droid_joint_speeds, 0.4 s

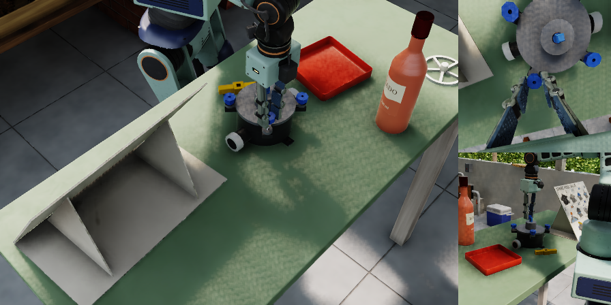R joints 96 62 77 93 -62 76 -163, 370 -408 124, 1 0 -100, 44 90 0, 26. Torso joints 430. Camera 590 -1219 992, -23 60 -77, 93 36 0

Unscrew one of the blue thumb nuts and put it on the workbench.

[-0.05, -0.20, -0.18, -0.11, 0.24, -0.08, 1.60, 0.87, -0.001]
